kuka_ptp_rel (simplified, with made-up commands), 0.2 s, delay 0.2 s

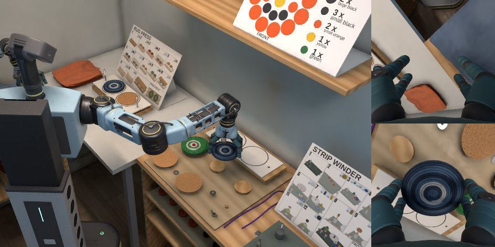R joints 84 137 -80 82 92 -96 -133, 42 -710 140, -1 -2 -100, 19 98 -2, 101, tips 19 -58 131, 19 59 132, -19 60 132, -19 -59 132. L joints 101 61 -90 115 -72 81 144, 431 165 160, 4 -31 -95, 0 95 -31, 78, tips 19 47 131, 19 -47 131, -19 -47 131, -19 47 131. Torso joints 611. Base. Camera -1189 -570 1257, 78 1 -63, 2 -100 1

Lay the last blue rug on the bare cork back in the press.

R: PTP_REL {A1 -0.08, A2 -0.47, A3 0.83, A4 8.58, A5 0.91, A6 0.21, A7 5.17}
R: GRIP(86.4)
L: GRIP(77.8)
